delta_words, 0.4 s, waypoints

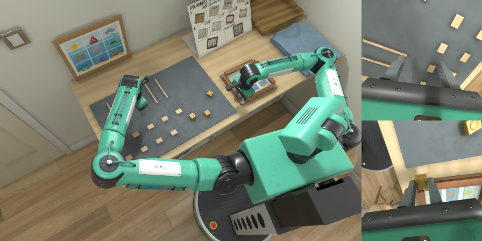R 332 1104 650, 0 100 1, -54 -1 84, 25. L -170 1059 554, 1 100 0, 69 -1 -72, 70. Base. Camera 1188, 3 91 42, 100 -3 0

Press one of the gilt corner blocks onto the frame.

R right 39 down 20 away 9 cw 2 close 10 L right 0 B500500500
